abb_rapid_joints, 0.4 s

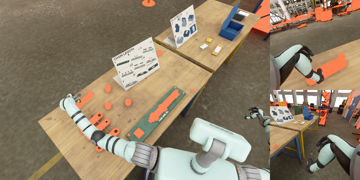R joints 20 55 27 130 93 -110 110, 466 -349 1052, 37 52 -76, 82 -58 1, 32, tips 13 8 92, 13 70 92, 5 36 62. L joints 20 63 53 53 69 -82 42, 404 798 944, 46 -22 -86, -43 -90 1, 32, tips 13 -8 92, 13 -70 92, 5 -37 63. Torso joints 210. Base. Camera -120 243 1916, 57 12 -81, 21 -98 0
T_ROB_R: MoveAbsJ [19.6,55.3,26.7,130.5,92.6,-110.1,110.0], vmax, fine, tool0;
T_ROB_R: g_MoveTo 32.4;
T_ROB_R: Set_thumb [13.1,8.0,91.8];
T_ROB_R: Set_index [12.6,69.8,92.3];
T_ROB_R: Set_middle [5.1,36.1,62.0];
T_ROB_L: MoveAbsJ [19.7,63.1,53.1,53.0,69.4,-82.5,42.3], vmax, fine, tool0;
T_ROB_L: g_MoveTo 32.5;
T_ROB_L: Set_thumb [12.5,-8.3,91.9];
T_ROB_L: Set_index [12.6,-69.9,91.8];
T_ROB_L: Set_middle [5.3,-36.8,62.6];
Set_torso [209.7];
Set_base [0.0,0.0,0.0];

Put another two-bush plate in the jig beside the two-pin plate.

T_ROB_R: MoveAbsJ [19.7,55.3,26.6,130.5,92.6,-110.1,110.1], vmax, fine, tool0;
T_ROB_R: g_MoveTo 32.8;
T_ROB_R: Set_thumb [12.9,7.0,92.0];
T_ROB_R: Set_index [12.6,69.9,92.2];
T_ROB_R: Set_middle [5.1,36.6,61.3];
T_ROB_L: MoveAbsJ [19.8,63.1,53.2,52.9,69.4,-82.4,42.2], vmax, fine, tool0;
T_ROB_L: g_MoveTo 32.8;
T_ROB_L: Set_thumb [12.5,-8.1,91.9];
T_ROB_L: Set_index [12.1,-70.6,92.4];
T_ROB_L: Set_middle [5.3,-36.8,62.7];
Set_base [-0.1,6.7,-1.0];
